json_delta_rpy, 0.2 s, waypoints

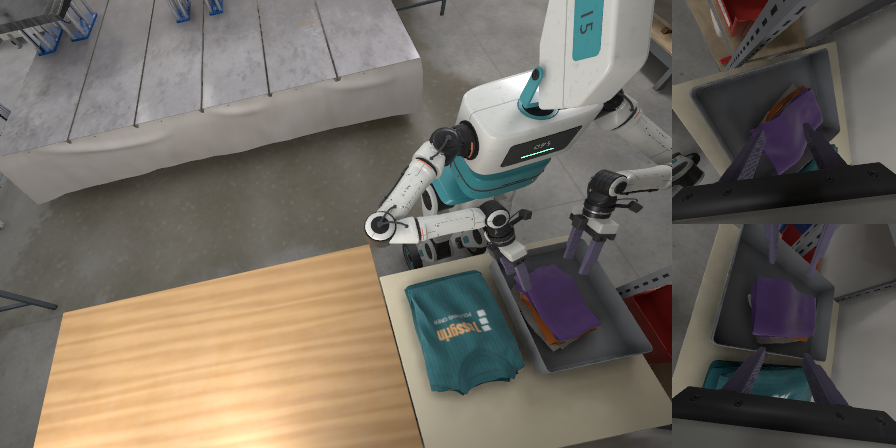R 426 -125 171, 54 29 -79, 83 -3 55, 69. L 430 68 158, 52 -21 -83, 80 -23 56, 70. Base. Camera 598 -624 1154, -47 2 -88, 26 96 -12

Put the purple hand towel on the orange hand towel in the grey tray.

{"right": {"position": {"x": -2.8, "y": 0.0, "z": 2.0}, "rotation": {"roll": 0.2, "pitch": 0.0, "yaw": -0.1}}, "left": {"position": {"x": -2.3, "y": -0.1, "z": 2.3}, "rotation": {"roll": 0.0, "pitch": -0.2, "yaw": 0.1}}, "base": {"forward": -38.9, "left": 0.0, "turn_left": 0.0}}
